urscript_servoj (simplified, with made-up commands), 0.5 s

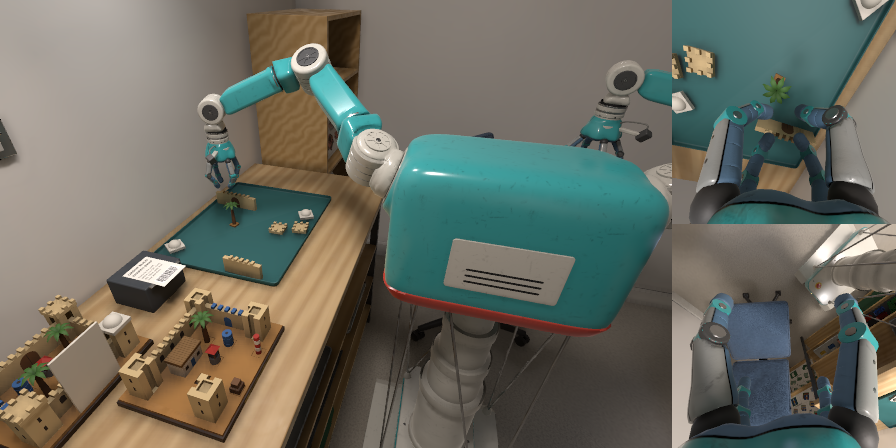R joints 94 75 -59 125 115 -98 -15, 345 -240 260, 0 0 -100, 0 100 0, 126, tips 0 -73 123, 72 0 123, 0 72 123, -72 0 123. L joints 114 59 118 86 58 67 41, 190 732 149, -1 0 -100, -88 48 0, 36, tips 0 25 124, 25 0 123, 0 -25 123, -25 0 123. Torso joints 372. Base. Camera -661 158 632, 81 22 -54, 27 -96 1
right: servoj([1.6459, 1.3039, -1.0359, 2.1866, 2.0113, -1.7175, -0.2646])
right: rq_move(0)
right: set_thumb([0.000, -0.073, 0.123])
right: set_index([0.072, 0.000, 0.123])
right: set_middle([0.000, 0.072, 0.123])
right: set_ring([-0.072, 0.000, 0.123])
left: servoj([1.9923, 1.0345, 2.0668, 1.4964, 1.0095, 1.1617, 0.7217])
left: rq_move(182)
left: set_thumb([0.000, 0.025, 0.124])
left: set_index([0.025, 0.000, 0.123])
left: set_middle([0.000, -0.025, 0.123])
left: set_ring([-0.025, 0.000, 0.123])
set_torso([0.372])
set_base([0.000, 0.000, 0.0000])

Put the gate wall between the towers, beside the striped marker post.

right: servoj([1.6446, 1.3055, -1.0360, 2.1869, 2.0112, -1.7173, -0.2663])
left: servoj([1.7425, 1.0859, 2.3128, 1.0499, 0.9867, 1.2249, 0.7095])
left: rq_move(181)
